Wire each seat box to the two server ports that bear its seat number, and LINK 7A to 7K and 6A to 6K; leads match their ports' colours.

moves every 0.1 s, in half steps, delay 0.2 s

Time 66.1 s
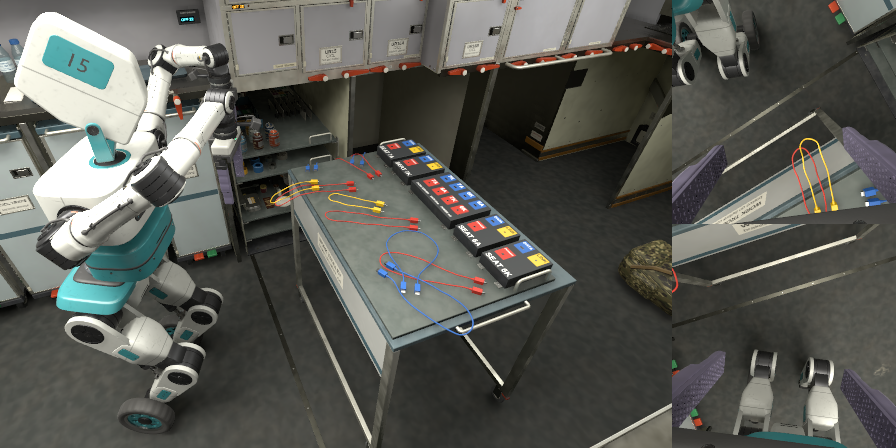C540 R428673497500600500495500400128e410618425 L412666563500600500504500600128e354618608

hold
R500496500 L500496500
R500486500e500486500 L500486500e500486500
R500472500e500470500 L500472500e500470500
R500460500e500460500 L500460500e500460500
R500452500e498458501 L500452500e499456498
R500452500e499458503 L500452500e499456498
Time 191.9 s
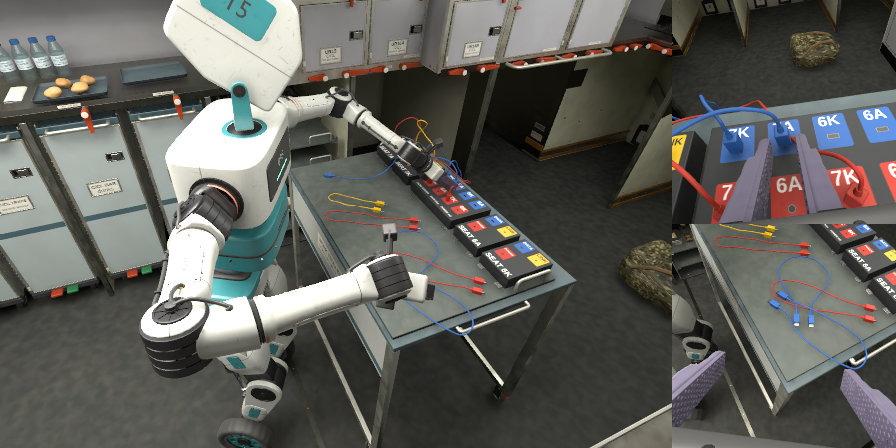C540 R531665395515578561597500476128e450612328 L609709561572563530538500408026e502642580

L543416457485528476500
L570438435482534473500
L576460414483536477500
L566476395485538480500
L547488383485540485500
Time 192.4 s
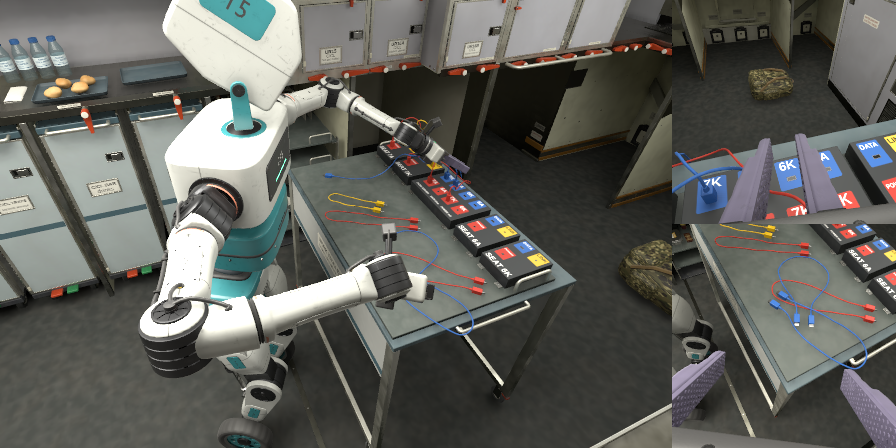C540 R531664395515578561597500476128e450612328 L617687550586551506516484403026e496635586

L519496378483544492500
L488500377485550496500
L467498390487548499500
L460500413491542504500
L458500433494536507500
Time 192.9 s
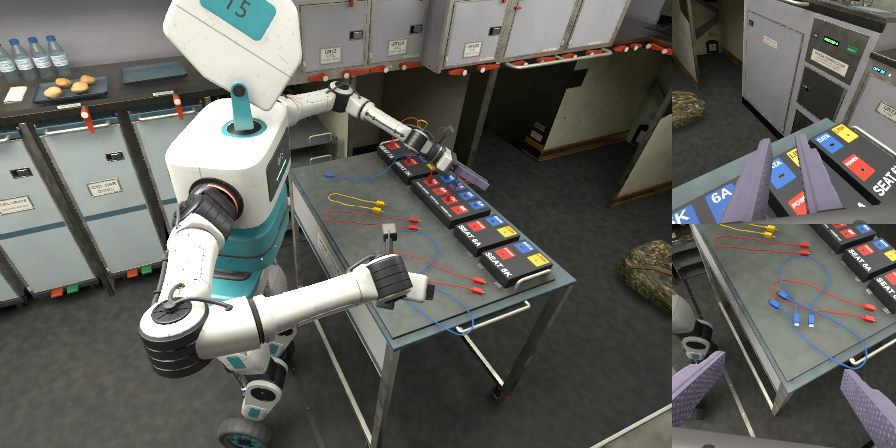C540 R531664395515578561597500476128e450612328 L623685518583541463474471408026e504637579

L452498445498534510500e527406466
L443500449500534515500e522416464
L432504455504534518500e514428468
L425504463505536522500e504446479
L416504473509536525500e495466493
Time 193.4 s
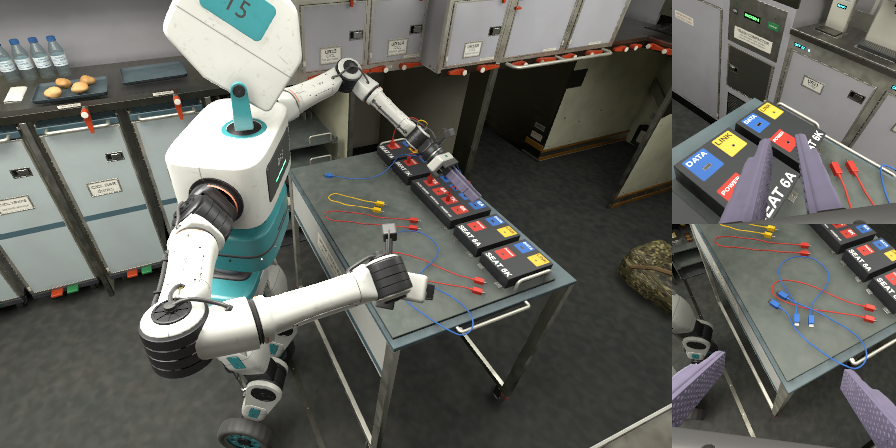C540 R531664395515578561597500476128e450612328 L609684500562546436448464423026e510616573

L410504483513534529500e490476502
L397502499518536536500e485476506
L386502519524536540500e485476506
L383504542529534542500e485474505
L388504560534530542500e487476501
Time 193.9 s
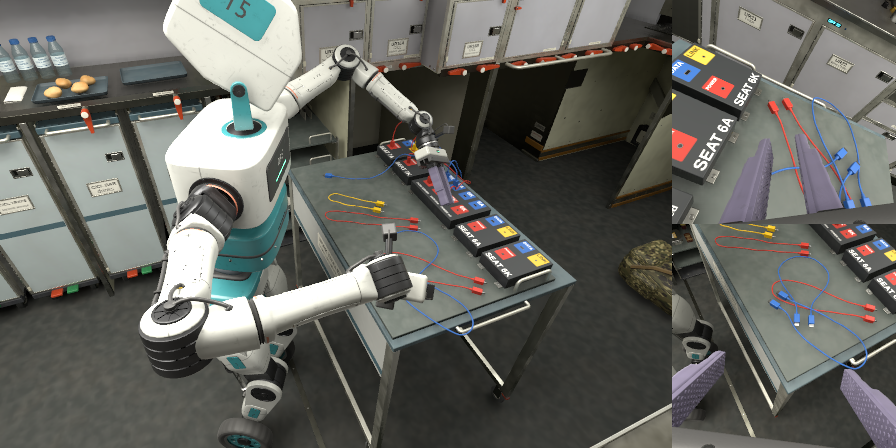C540 R531664395515578561597500476128e450612328 L584684496523565428436455438026e508606572

L398504575537524540500e492484501
L407504586541518539500e494488501
L416506593543516538500e497502503
L423510599544514535500e501512506
L431514607542510532500e500522511
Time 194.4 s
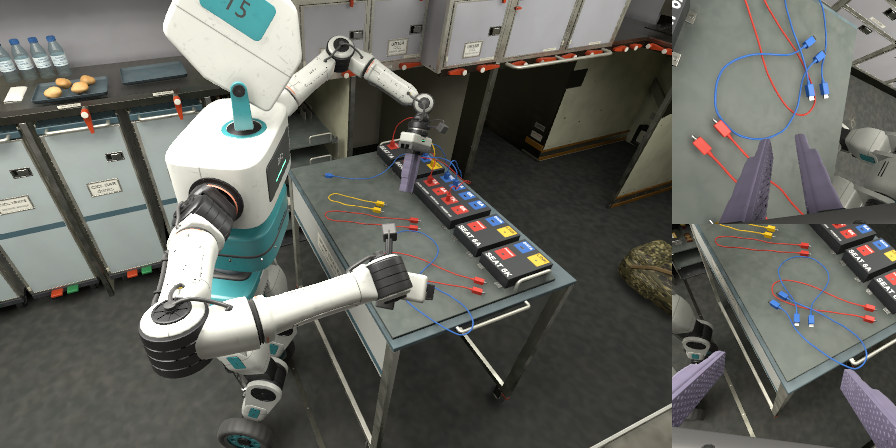C540 R531665395515578561597500476128e450612328 L555685515480587454440452436026e504600573

L439514610543506529500e498532516
L447514613542504525500e498544520
L454516616541504524500e496548521
L457522617545502522500e500546515
L457526617549500522500e506530504
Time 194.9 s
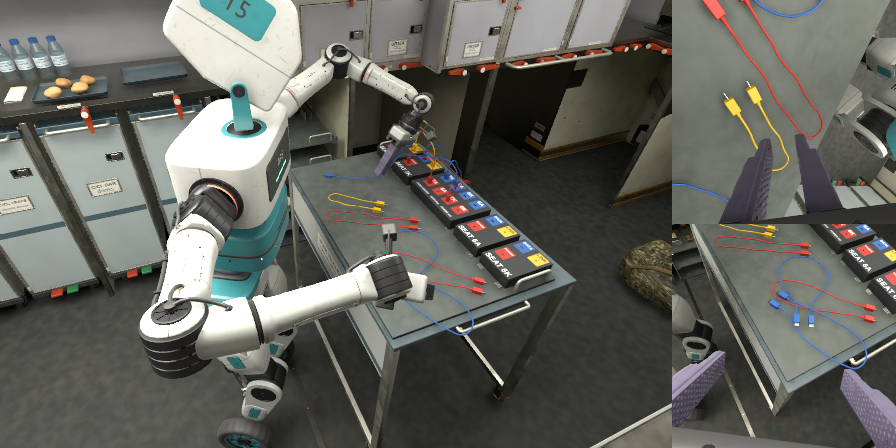C540 R531665395515578561597500476128e450612328 L538689545454588492448465422026e503607577

L463536599553500521500e521516484
L469548575556498519500e538522468
L480554544543498514500e537536471
L492554517521500508500e526540480
L499538503507502501500e514520487
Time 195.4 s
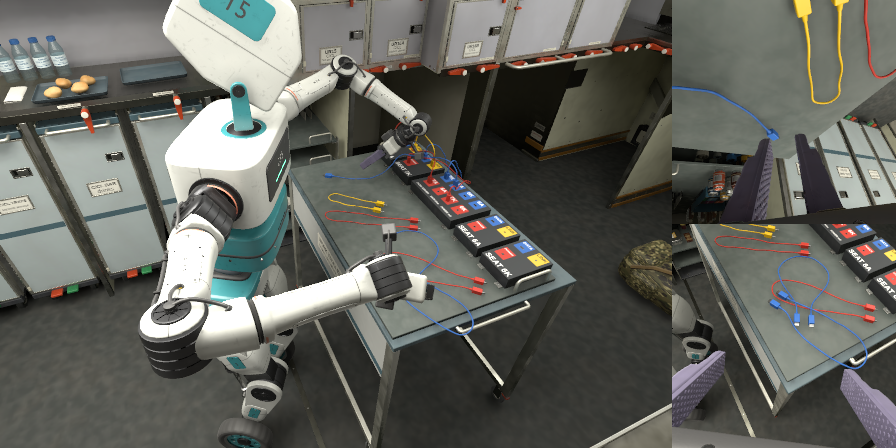C540 R531665395515578561597500476128e450612328 L527698571437571530453496412026e506615576

Le505506496
hold
hold
hold
hold
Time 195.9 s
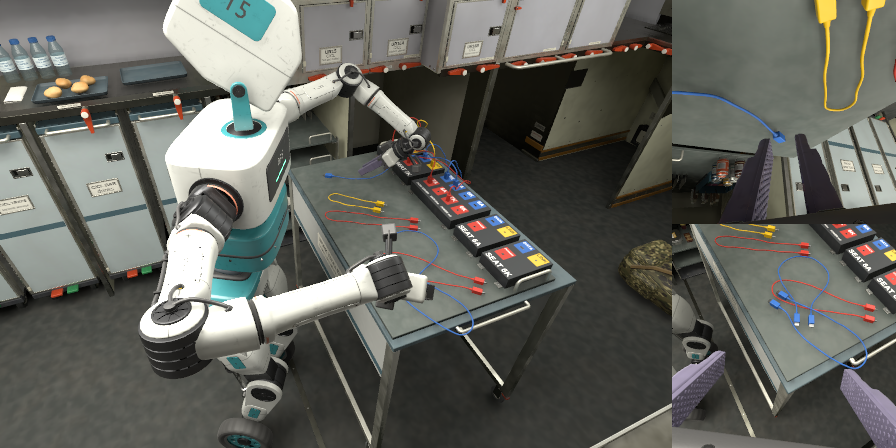C540 R531665395515578561597500476128e450612328 L527704573436568535453501412026e510620573

hold
L499500498
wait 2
L502500499
B500500507
B500500521
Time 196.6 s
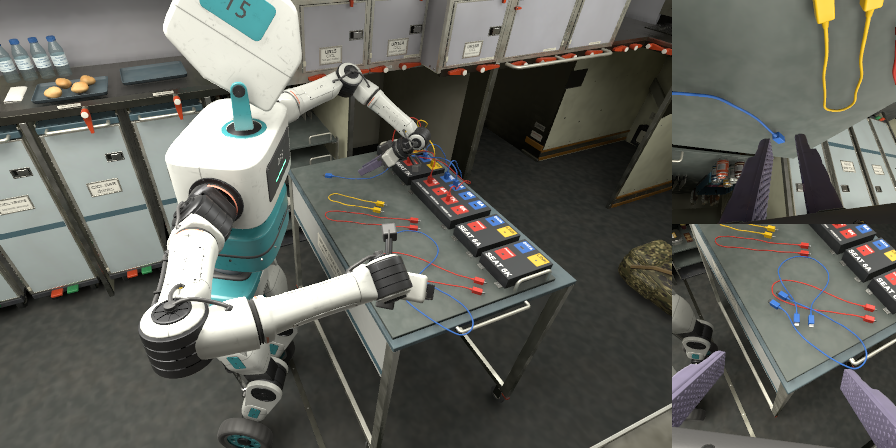C540 R531664395515578561597500476128e450612328 L527704572436569535453500412026e510620573

R501500502 L499502503 B500500539
L497502503 B500500552
R502500504 B500500559
L498500501500498500500 B500500558
B500500550
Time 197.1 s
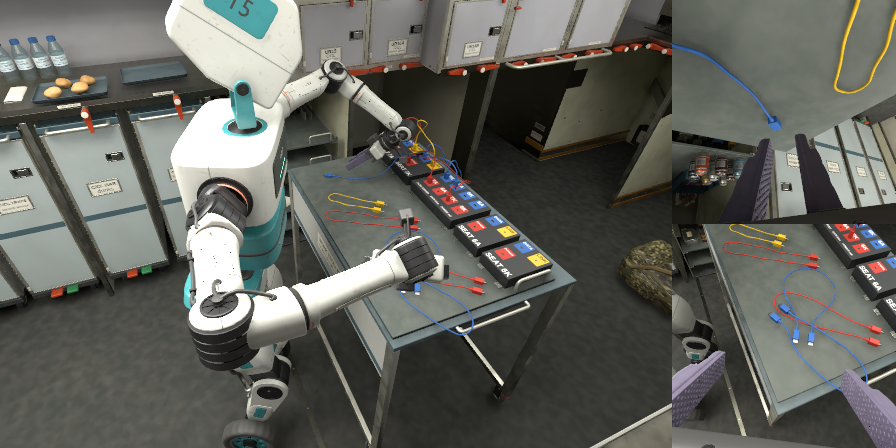C540 R539665408507578563599500489128e465612330 L512704584432568526464500407026e498620581

B500500536
R499500498 L502498499 B500500518
R498500496 L504498498
hold
L501500497
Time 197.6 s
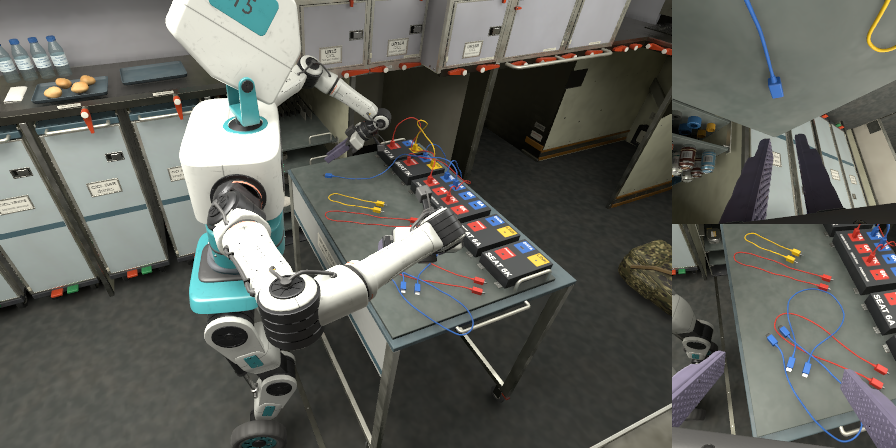C540 R546665424498578563600500503128e486612338 L494704594429569516479500402026e478620591

R500500500
hold
hold
L501518502500498500500
L501536502500496500500
L500552504500494500500
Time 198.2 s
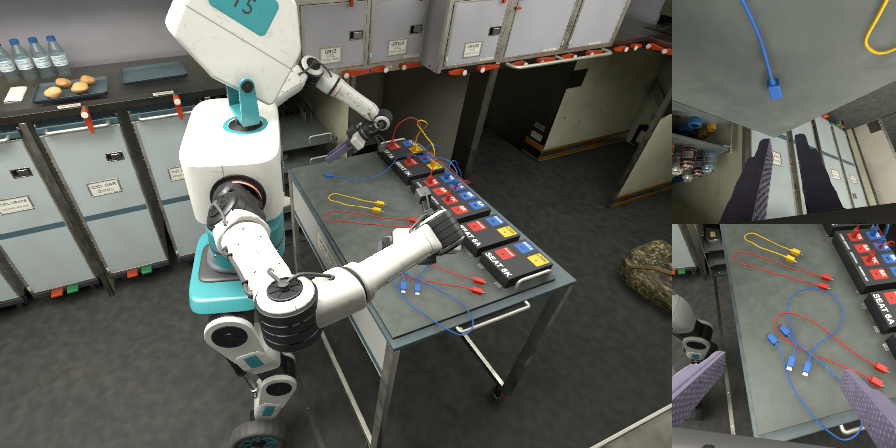C540 R545665423498578563600500503128e485612337 L495704593429568516478500402026e479620590

L502560504e513542494
Re500500500 L501556502500498500500e510544493
L498546501500498500500
L500534500
L500522500
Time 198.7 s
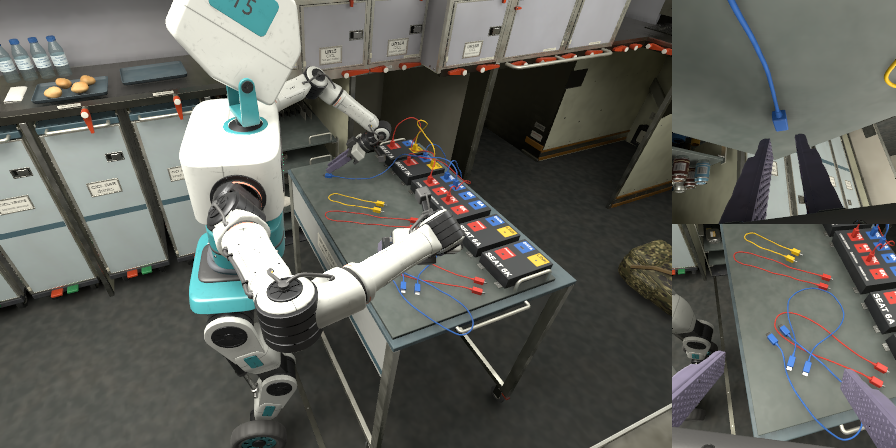C540 R545665423498578563600500503128e485612337 L495718594428568513482500402026e482629588

L500510500
L500504500
hold
hold
L500500500500500500474
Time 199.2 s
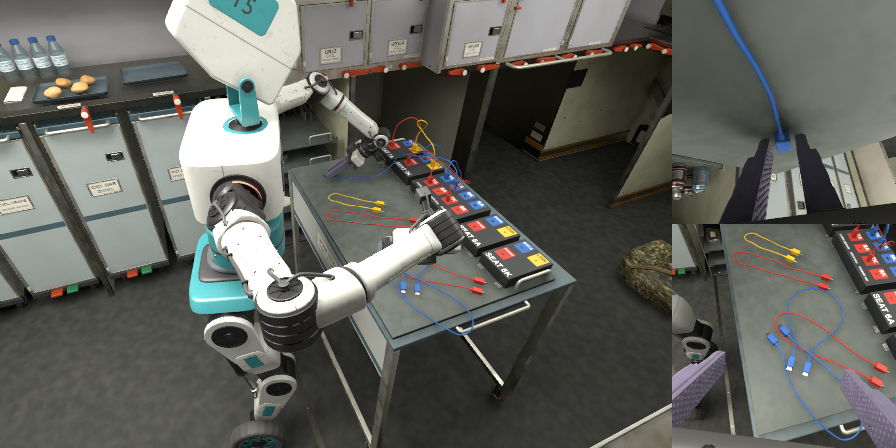C540 R545665423498578563600500503128e485612337 L495723594428568513483500402026e483632587

hold
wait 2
L500494500
L500470500
L500442500
L500416500
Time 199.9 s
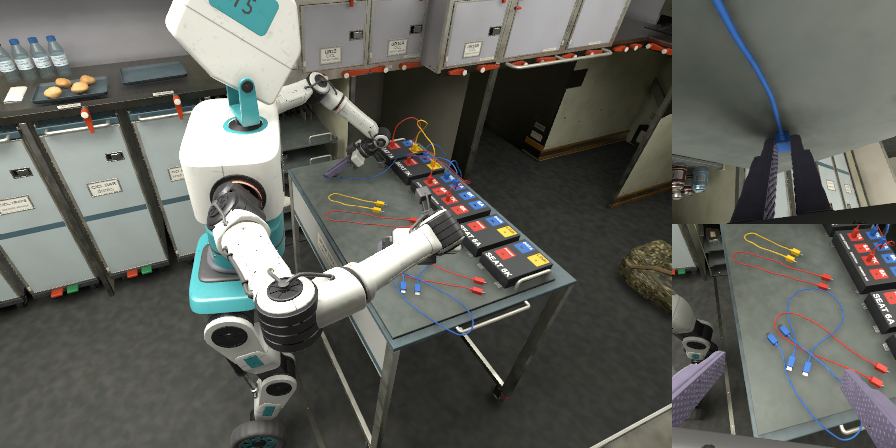C540 R545665423498578563600500503128e485612337 L495723594428568513483500402015e483632587

L501398502
L509390505501498497500
L520390511503498492500e474446509
L546410526506496480500
L573436542511492465500
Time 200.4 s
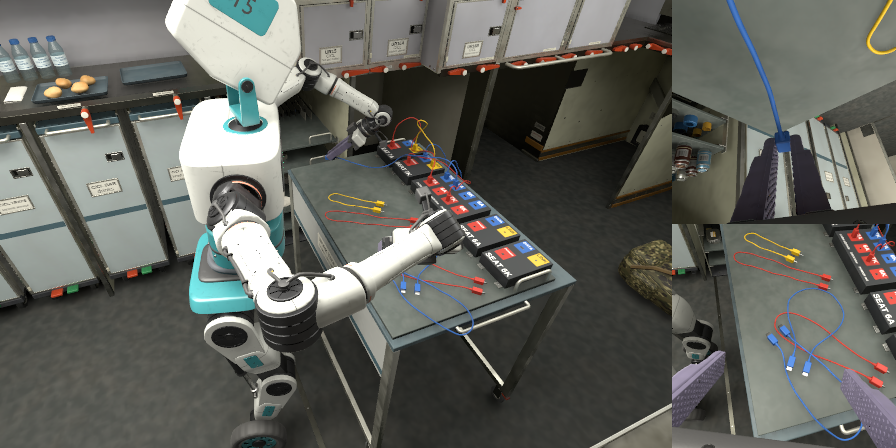C540 R545665423498578563600500503128e485612337 L496699595430570513483501401015e476621592

L591468554513490455500
L601492561513490449500
L605500561514490446500
L607502560513490444500
L608502562510488443500
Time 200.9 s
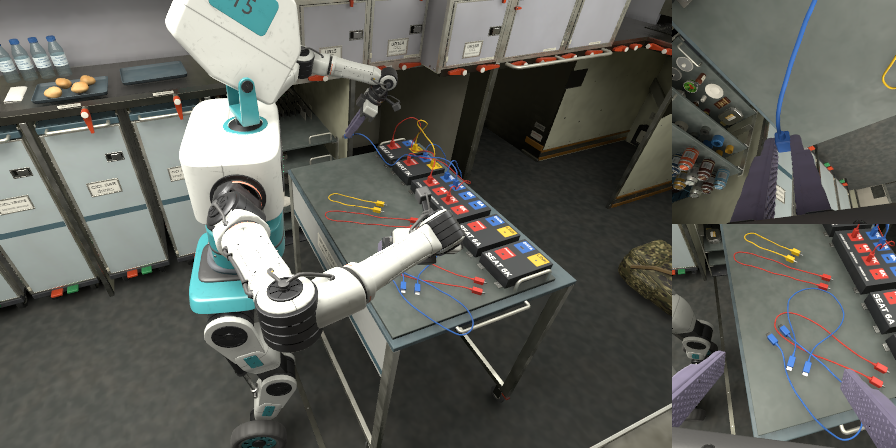C540 R545665423498578563600500503128e485612337 L516684607456588516493514401015e472613593

L606502563508486444500
L605504561506488443500e488504507
L607504560505488441500e484510509
L607506560502486440500
L605514561500486441500
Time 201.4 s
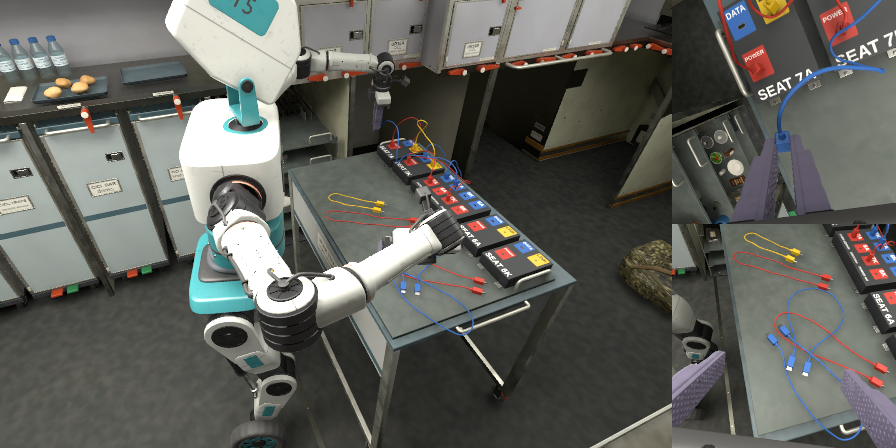C540 R545665423498578563600500503128e485612337 L545685624502598521515521403015e470614594

L604528559500488441500
L598542555499490442500
L576560543498492451500
L550572529498494461500
L523568514499496478500
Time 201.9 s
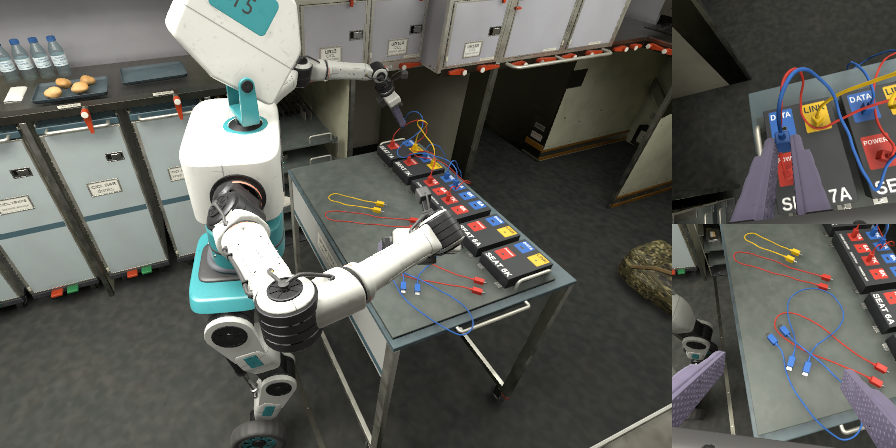C540 R545665423498578563600500503128e485612337 L573690640549583525535507406015e471623595

L506554504500498491500
L502530499
L500512500
hold
hold
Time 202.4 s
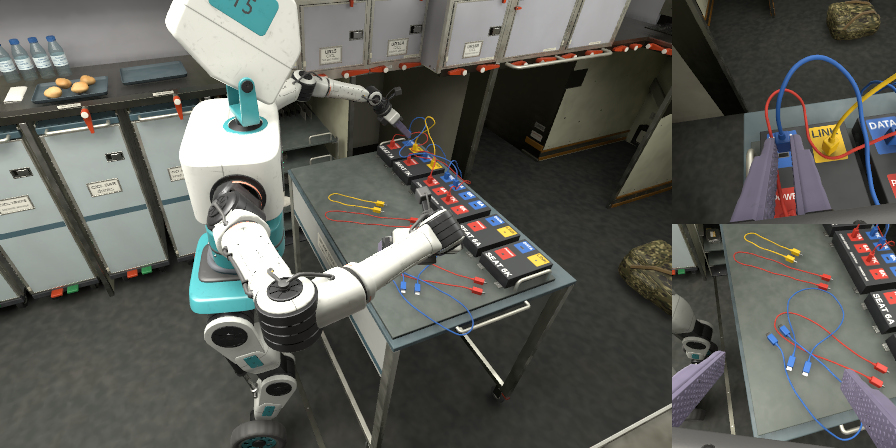C540 R545665423498578563600500503128e485612337 L579704644563573526538500408015e472633594

L499514503501500497500
L499526507
L499526507501500497500
L501518502
L500512500
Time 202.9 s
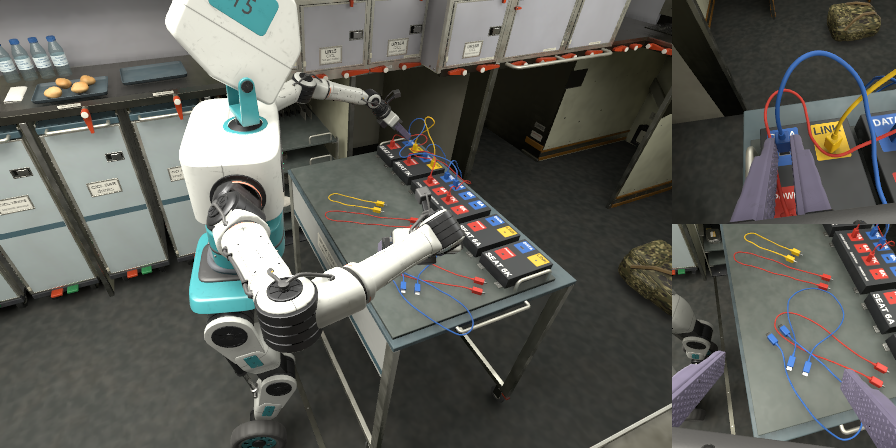C540 R545665423498578563600500503128e485612337 L579707645564572527538500408015e473635594

L502510499
L499514498
L499518498501500502500
L497518499
hold
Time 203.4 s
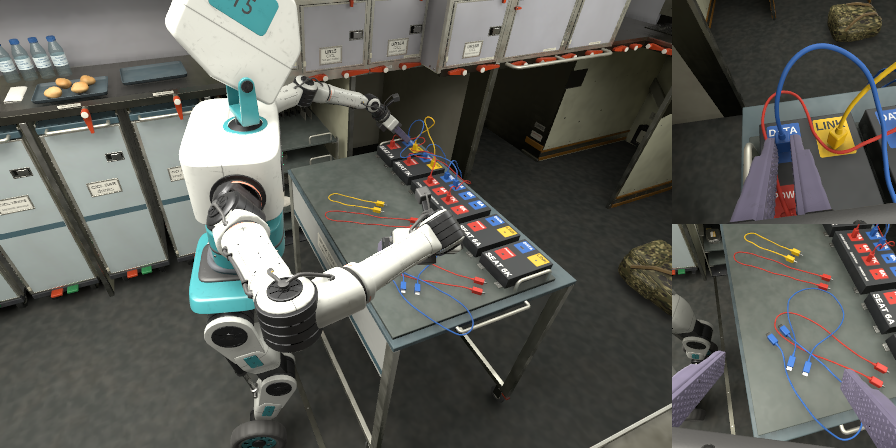C540 R545665423498578563600500503128e485612337 L579711645565571527539500408015e473638593

hold
L497528499498502505500
L497542499497502508500
L497550497500502509500
L494552496500502511500
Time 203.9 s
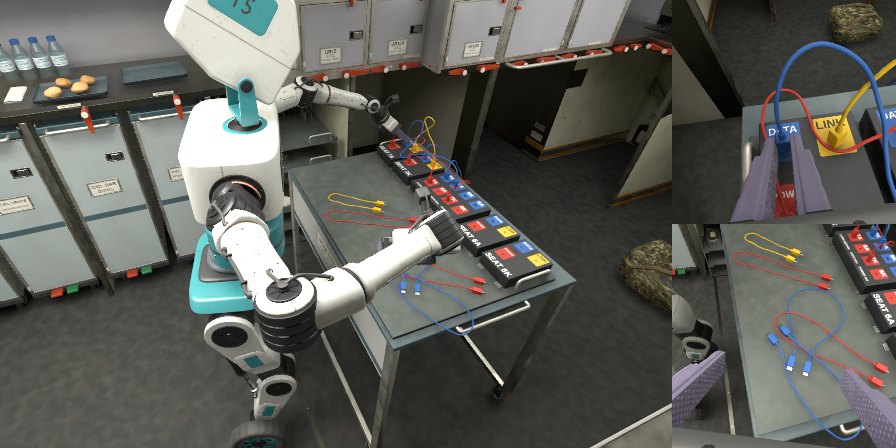C540 R545665423498578563600500503128e485612337 L579712645565571527538500408015e474639592

L494554496
L494552496
L495538498498502510500
L497522497498500505500
L497510499497500503500
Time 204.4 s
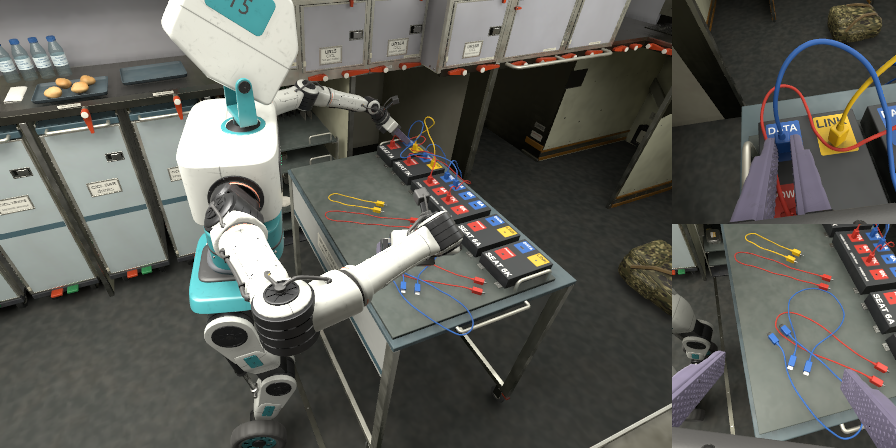C540 R545664422499577563600500503128e485612337 L579712645565571527538501408015e475641591

L499500498496498502500
hold
L499504498499500503500
L499506498
hold
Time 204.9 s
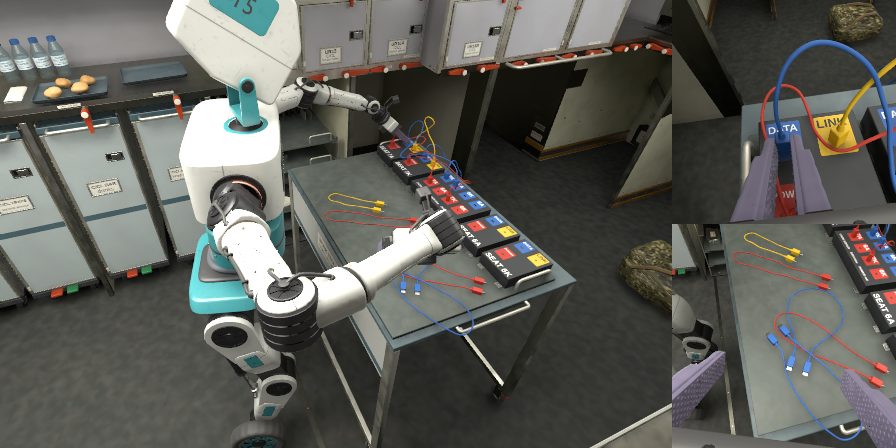C540 R546665423498578563600500503128e485612337 L579712645565571527539500408015e474639593

hold
L497506499500500500511
hold
hold
L499506498499502503500
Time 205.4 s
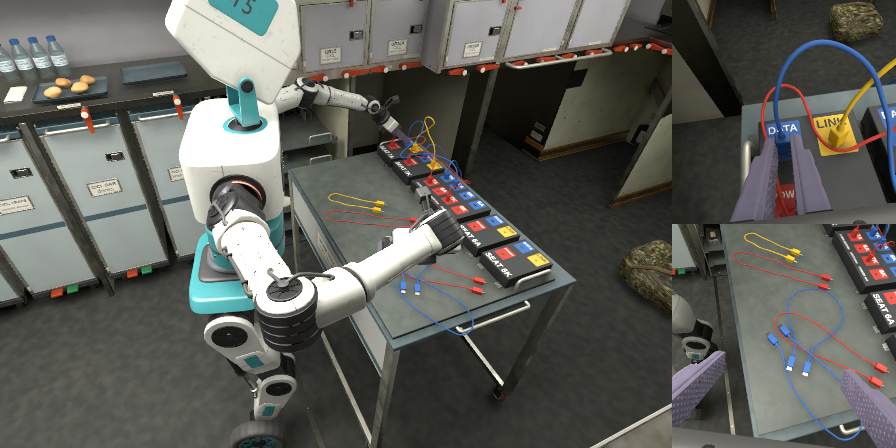C540 R545664423498578563600500503128e485612337 L579712645565571527539500408015e474639592

L499504498
hold
L493492499
L479476492
L468450488e450446531
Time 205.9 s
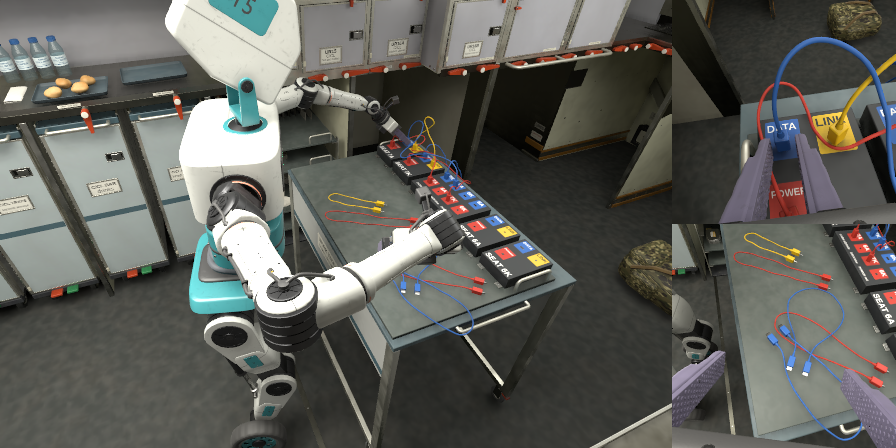C540 R545665423498578563600500503128e485612337 L579713645565572527538500408026e474639592

L463422481498500501500
L462410464497500508500
L464412442494500516500
L467428419491500524500
L466448401487500530500
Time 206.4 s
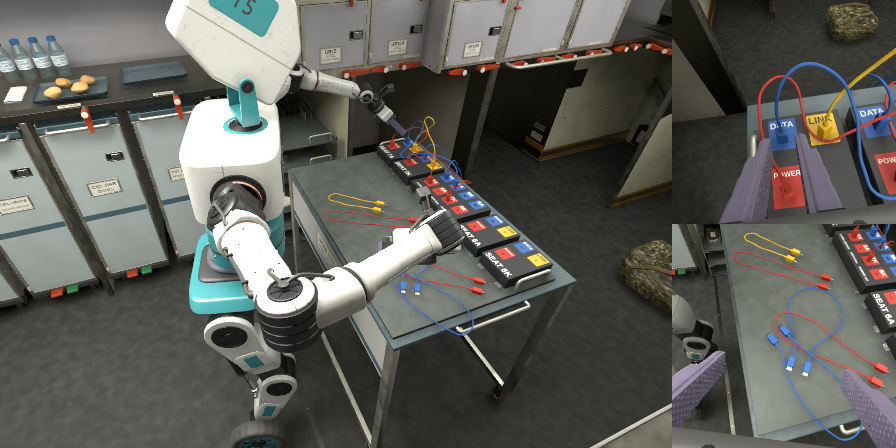C540 R545665423498578563600500503128e485612337 L571697640563573526538500408026e460626599

L468468392486500532500
L473486383486500532500
L487496379489500529500e544470481
L504500378489502524500
L525500382492502517500
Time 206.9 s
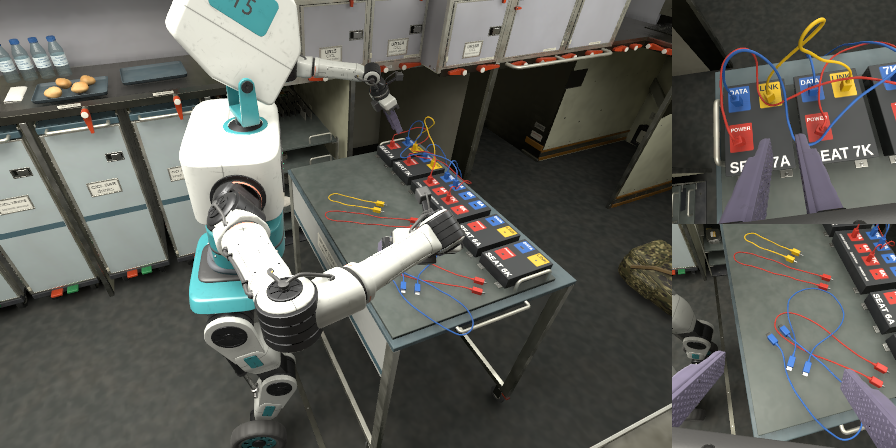C540 R545665423498578563600500503128e485612337 L562685613542589518539500408026e459618599

L546502390497500508500
L570502404501500497500
L587502419505500487500
L597504432507500477500e562496453
L603508442511500471500
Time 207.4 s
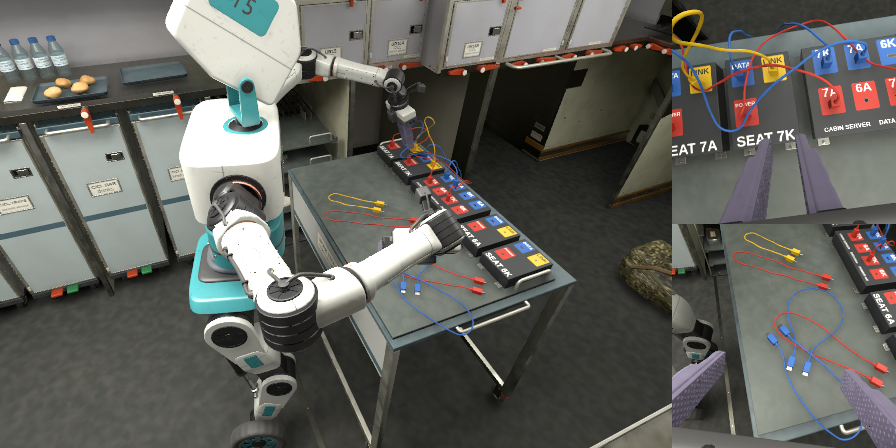C540 R545665423498578563600500503128e485612337 L572685583532594514539500408026e477613590

L610514452513500466500
L612522456514502461500
L602532464516502461500
L585544474514500463500
L557548482511500471500
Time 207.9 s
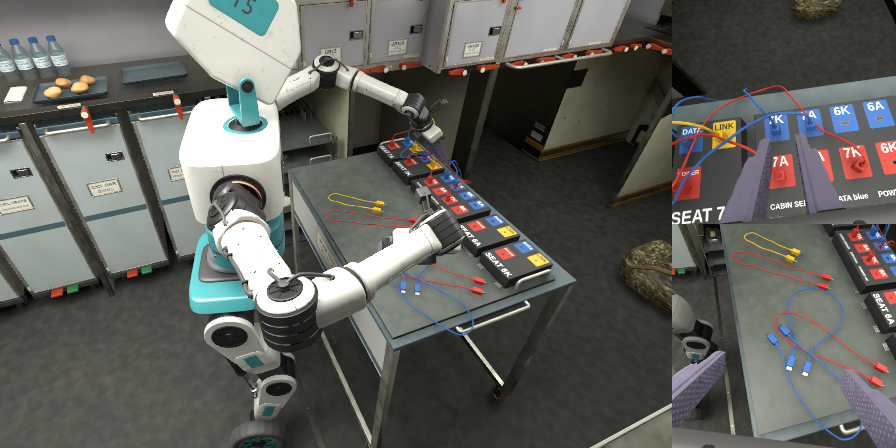C540 R545665423498578563600500503128e485612337 L601688567555580523539500408026e495616576

L525548491506502484500
L504536500501502493500
L499516503
hold
hold
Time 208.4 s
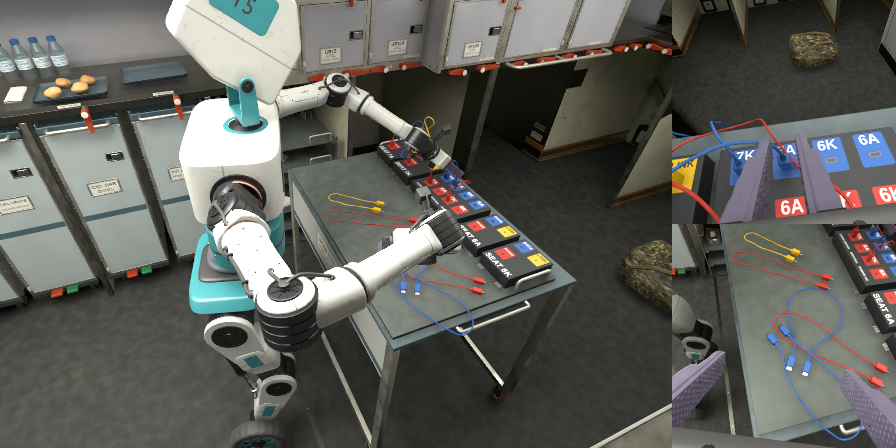C540 R545665423498578563600500503128e485612337 L613700563570565529538500408026e501626568

L500514500502498499504e502504495
L501528502e506510489
L500536500
L498540501
L498540501
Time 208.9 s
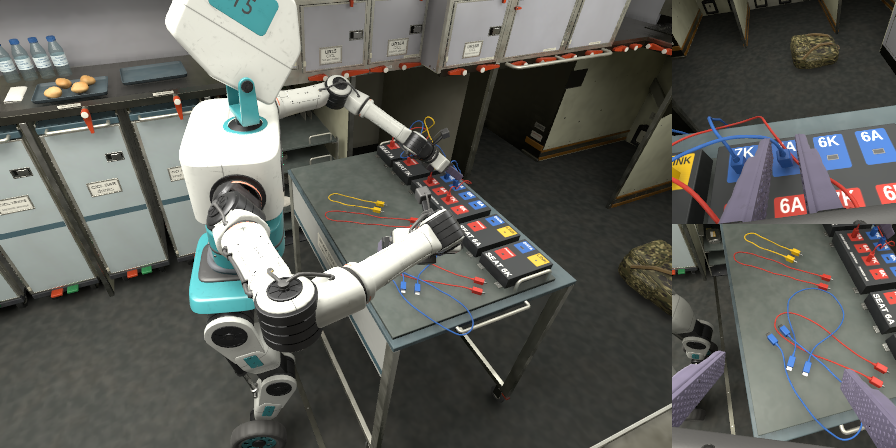C540 R545665423498578563600500503128e485612337 L614703563571564530539500408026e502628567

L501530502
L499518498
L500506500
hold
hold
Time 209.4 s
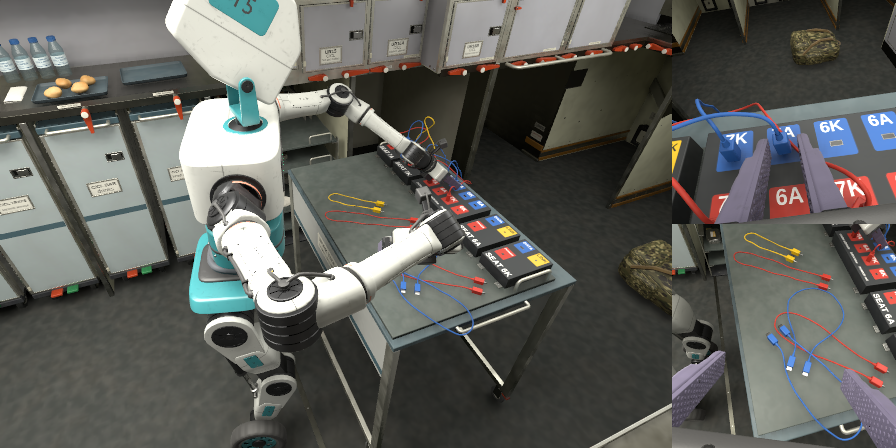C540 R545665423498578563600500503128e485612337 L613712563570564530539500408030e503633565

hold
L500500500500500500470
hold
hold
hold
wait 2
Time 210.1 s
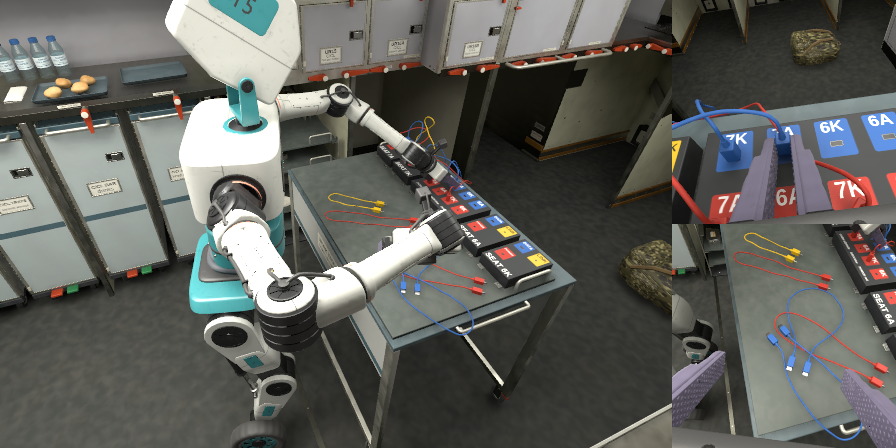C540 R545665423498578563600500503128e485612337 L613712563571564530539500408015e503633565

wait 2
L500488500501500497500
L503478501502500495500
L504464500502500495500
L505456502501500493500
L500488500
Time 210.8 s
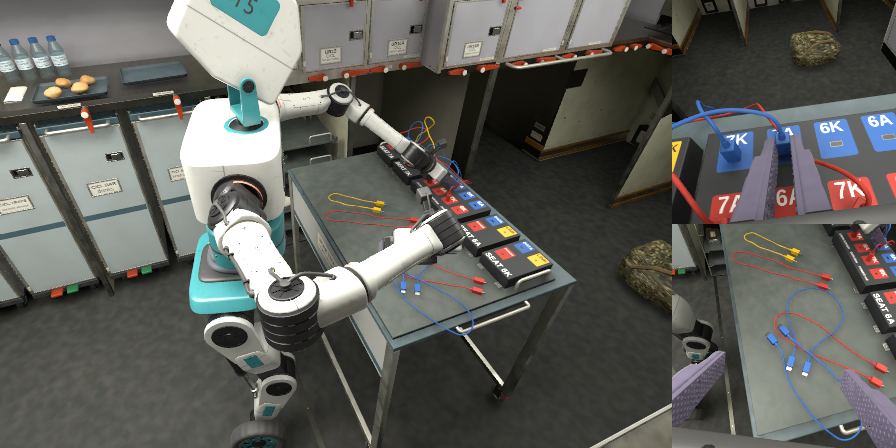C540 R546665423498578563600500503128e485612337 L613710563571563530539500408015e503633566

L500508500499500503500
L497512499500500504500
L497506497498500505500
L497494499
L500480500
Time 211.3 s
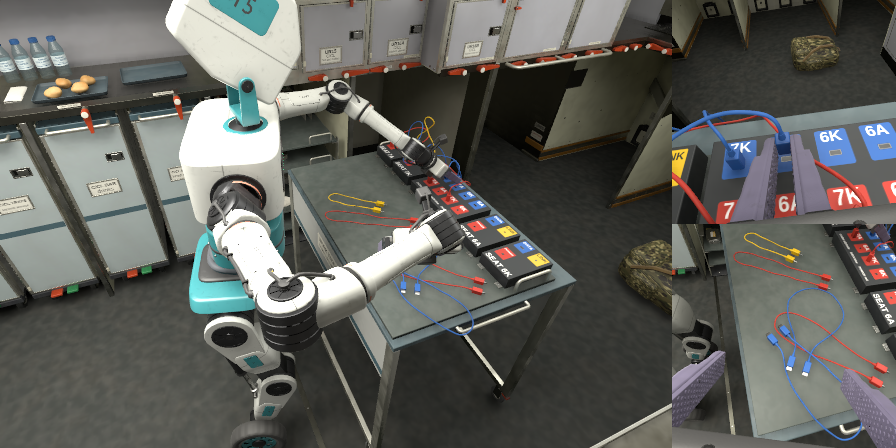C540 R545665423498578563600500503128e485612337 L613707563571563530539500408015e502631566

L498484501501500502500
Le503488497
hold
hold
L494506507497500503500
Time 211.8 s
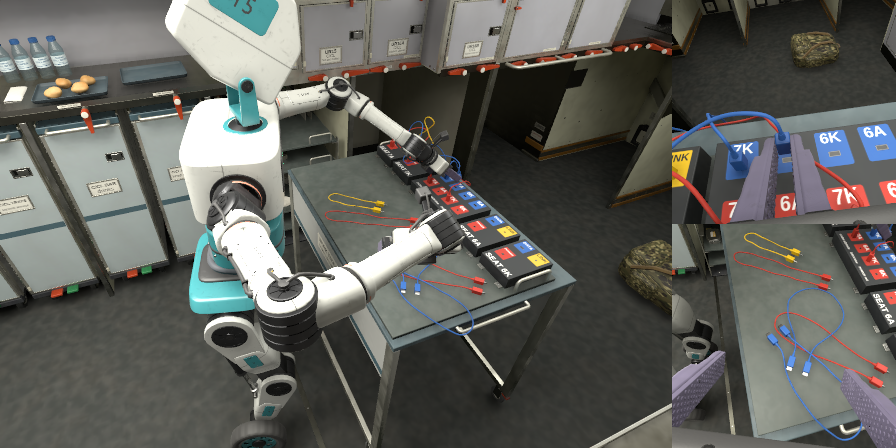C540 R545665423498578563600500503128e485612337 L613705563570564530539500408015e502629567

L489514514496500506500
L489518514
L491520508
L493516505
L498512501
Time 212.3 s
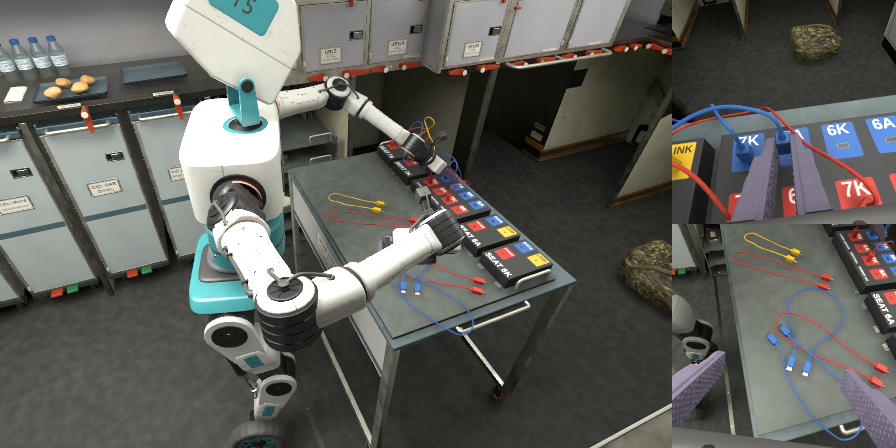C540 R545665423498578563600500503128e485612337 L611708566569567529539500408015e501629568

L507506495
L512502488
L513500485
L512500488
L508502492
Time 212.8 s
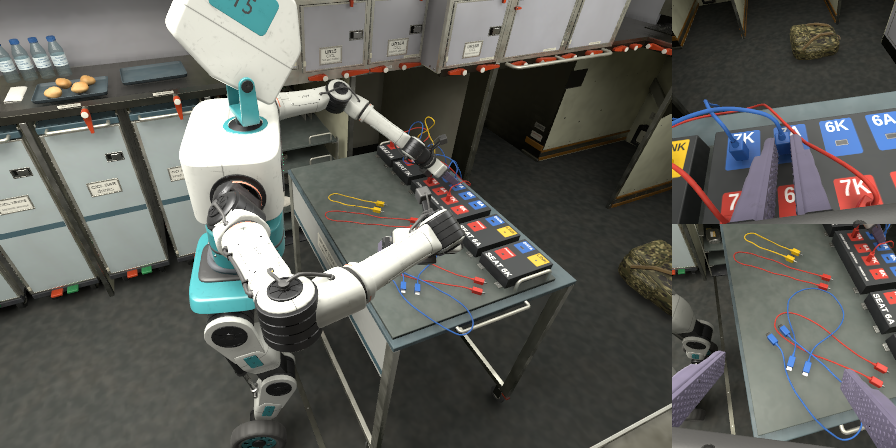C540 R545665423498578563600500503128e485612337 L612710564569567529539500408015e502631567

L503506497
L500512500501500502500
L498518501499500503500
L498520501
hold
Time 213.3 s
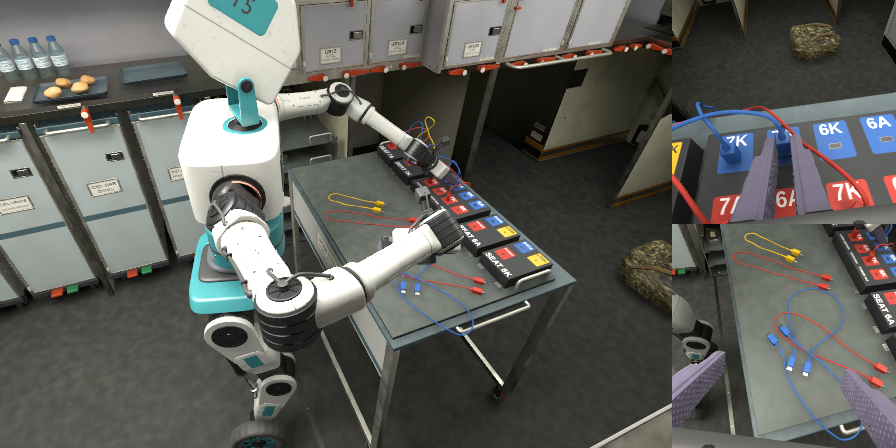C540 R545664423498578563600500503128e485612337 L614710563568567529539500408015e504632564

hold
L497528499498502505500
L497544497499502507500
L495554498498500510500
L492556497
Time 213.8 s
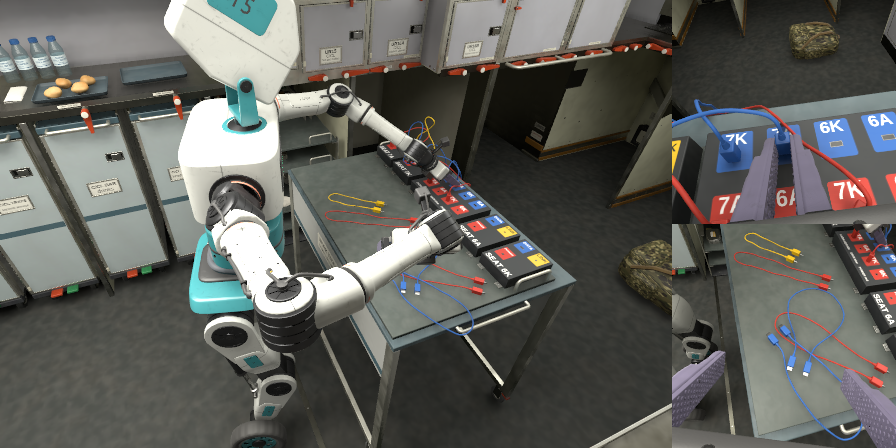C540 R545664423498578563600500503128e485612337 L614712563568567529539500408015e504633564

L492558497
L492554497
L495540498497502508500
L497522499498502505500
L499508498499500503500
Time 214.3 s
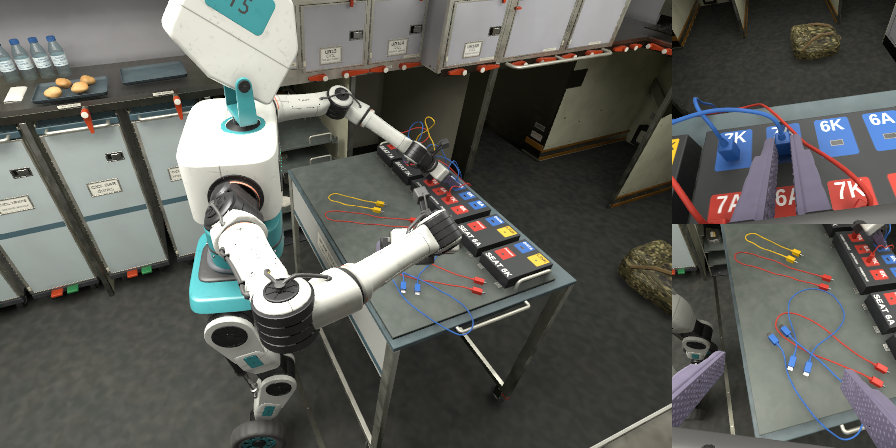C540 R545664423499578563600500503128e485612337 L614713563569566530539500408015e504635563

L502498499e501488497
hold
L501502497
L499504498
hold
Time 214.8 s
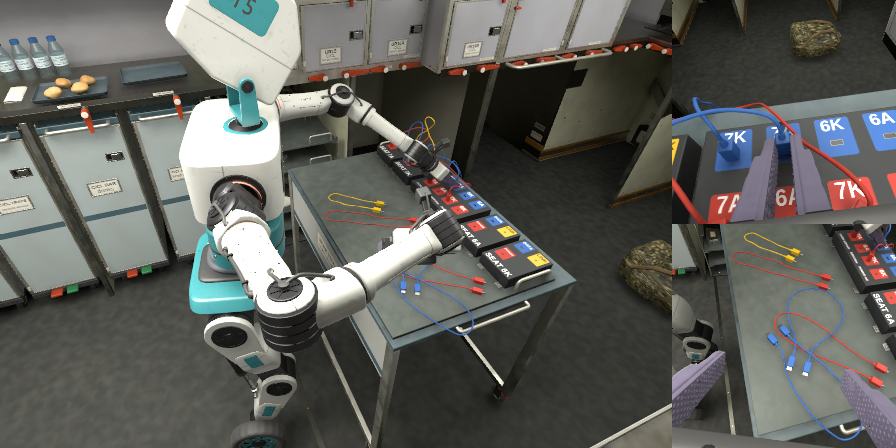C540 R545665423498578563600500503128e485612337 L614712563568567529539500408015e504633563

hold
L500504500498502501511
hold
hold
hold
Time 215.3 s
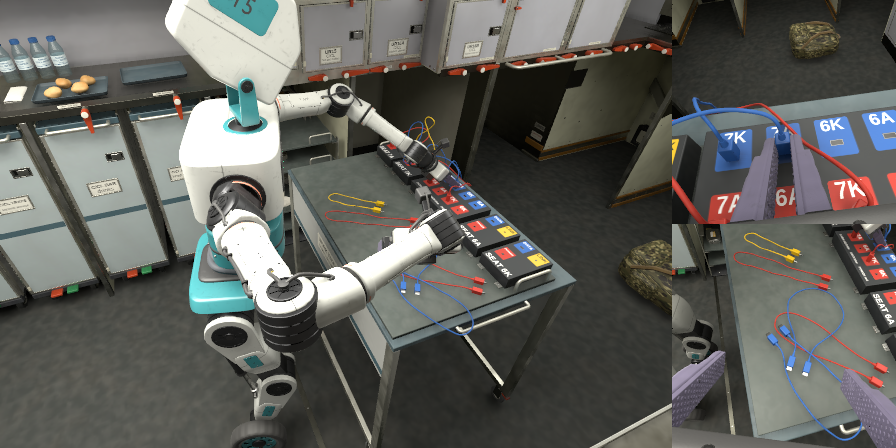C540 R545664423498578563600500503128e485612337 L614713563568567529539500408016e504633564

L491488495
L473468488
L463444486
L461420484502500504500
L454408479503502512500e478428525
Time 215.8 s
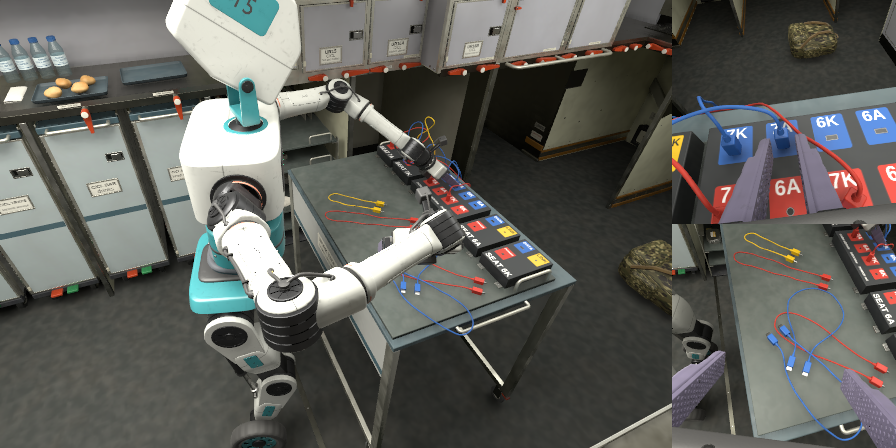C540 R546665423498578563600500503128e485612337 L610708561568567528539500408026e502630566

L441410469502504525500
L427428462503506538500
L411454451504508549500
L397478444502512556500
L394492442501514558500
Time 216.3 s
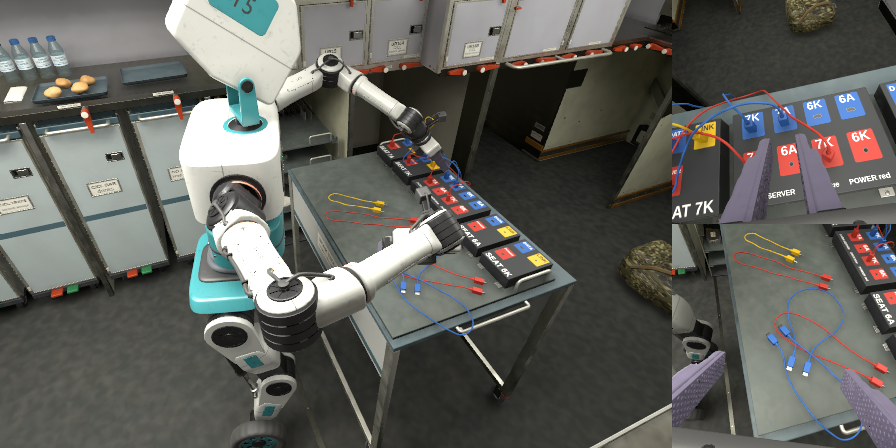C540 R545665423498578563600500503128e485612337 L594686553554579528534510407026e496612572

L394498442500514559500
L392500442498514560500
L392502442498516560500e523496462
L391502441496516561500e524500459
L393502440491516560500
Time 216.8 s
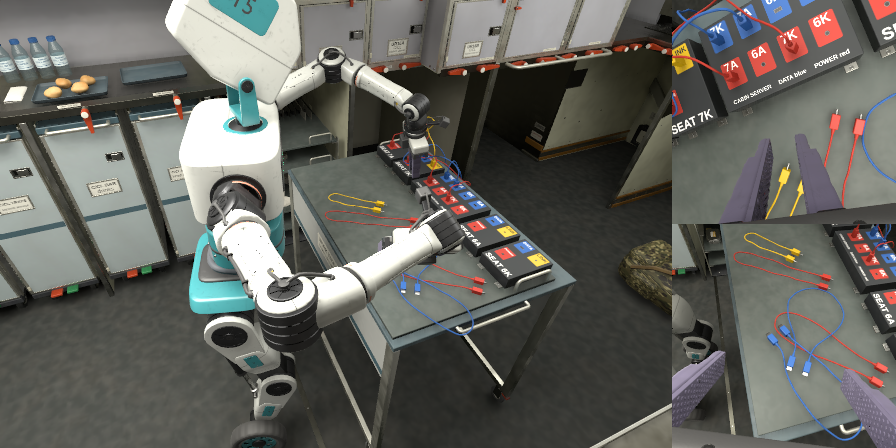C540 R545665423498578563600500503128e485612337 L565685537509597524512522403026e499606567

L394508442489516559500
L395520443487514560500
L399532444486514558500
L415548454486512552500
L438564468488508542500
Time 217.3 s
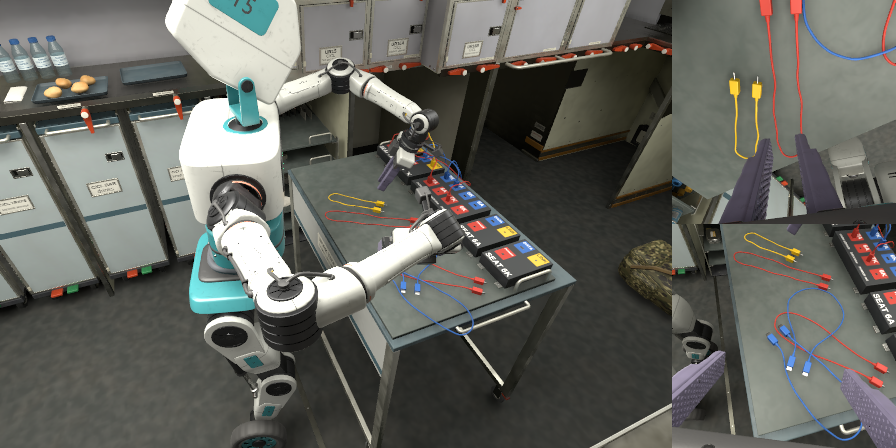C540 R545665423498578563600500503128e485612337 L536688521459590517487513402026e505611557

L463568481492504527500
L485560491497502512500
L497540497
L500518500
hold
